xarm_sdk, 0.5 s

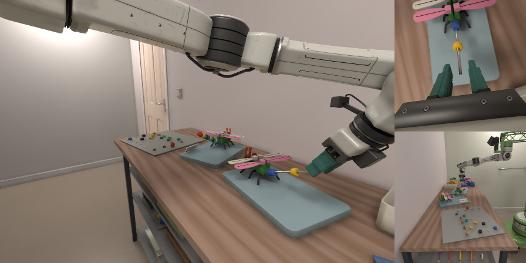R 908 43 137, -7 59 -80, 99 12 0, 33. Base. Camera 524 -262 325, 25 94 -23, 96 -26 -1
arm.set_servo_cartesian([908.0, 43.5, 137.3, -179.7, -36.5, 96.5])
arm.set_gripper_position(301)
base.move(0.0, 0.0, 0.0)

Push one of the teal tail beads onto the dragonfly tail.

arm.set_servo_cartesian([912.2, 38.3, 183.0, -179.9, -24.1, 95.4])
